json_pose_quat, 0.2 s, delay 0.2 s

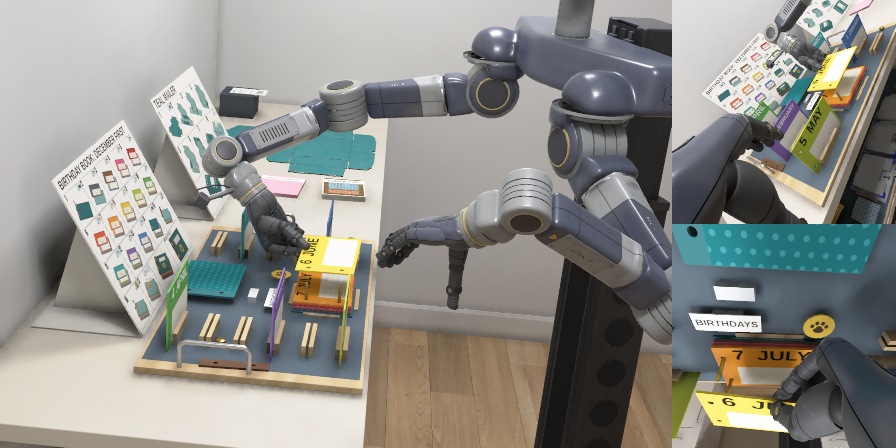R 473 -63 101, -67 73 -13, -12 -28 -95, 0, tips 15 40 123, 17 51 125, 6 45 63, -10 42 56, -22 42 51. L 374 328 206, 14 -22 -97, -54 80 -26, 96, tips 15 12 123, 21 -106 124, 4 -106 125, -13 -107 122, -28 -104 102. Base. Camera 835 1600 763, -23 -91 -34, -97 22 7
{"right": {"position": [0.473, -0.063, 0.101], "rotation": [0.573, -0.732, -0.172, 0.326], "gripper": 0.000, "thumb": [0.015, 0.040, 0.123], "index": [0.017, 0.051, 0.125], "middle": [0.006, 0.045, 0.063], "ring": [-0.010, 0.042, 0.056], "little": [-0.022, 0.042, 0.051]}, "left": {"position": [0.374, 0.328, 0.206], "rotation": [0.036, -0.288, 0.949, -0.124], "gripper": 0.096, "thumb": [0.015, 0.012, 0.123], "index": [0.021, -0.106, 0.124], "middle": [0.004, -0.106, 0.125], "ring": [-0.013, -0.107, 0.122], "little": [-0.028, -0.104, 0.102]}, "base": [0.000, 0.000, 0.000]}

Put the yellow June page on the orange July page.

{"right": {"position": [0.477, -0.064, 0.088], "rotation": [0.550, -0.742, -0.187, 0.335], "thumb": [0.021, 0.064, 0.112], "index": [0.022, 0.025, 0.112], "ring": [-0.010, 0.043, 0.056]}}
